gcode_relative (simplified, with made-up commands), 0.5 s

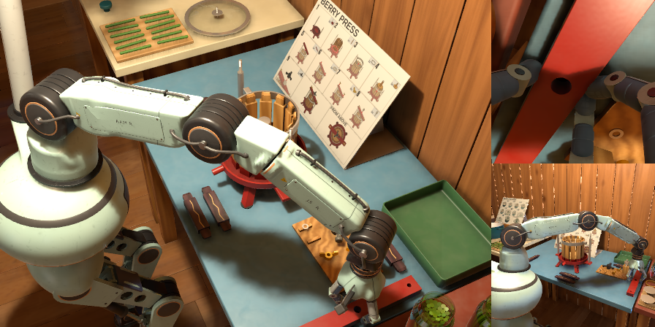R 412 -531 17, 0 -1 -100, 0 100 -1, 28, tips 0 -37 146, 12 12 141, 2 12 144. Base. Camera -53 -998 1136, 28 62 -73, 91 -42 -1

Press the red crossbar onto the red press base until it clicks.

G91 G1 X0.0 Y0.4 Z43.4 A0.0 B0.0 C0.0 S13.7
M100 (index) -5.3 2.1 -3.0
M100 (middle) -2.0 -1.8 0.7
